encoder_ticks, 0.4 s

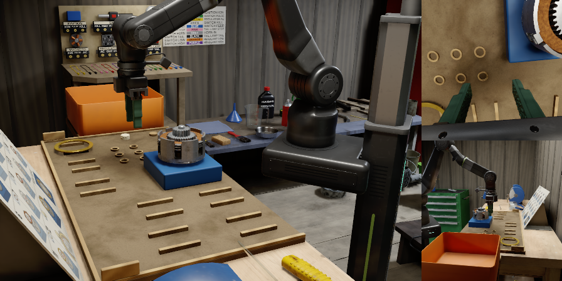R joints -53 39 78 0 63 2, 429 387 1013, -1 0 -100, -77 64 1, 54. Torso joints 500. Base. Camera -251 1359 1357, 41 -86 -32, -90 -43 2
1444,2494,2934,2052,2767,2075,54,500,0,0,2048

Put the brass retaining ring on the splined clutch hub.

1531,2607,2793,2049,2792,1990,54,500,0,0,2048
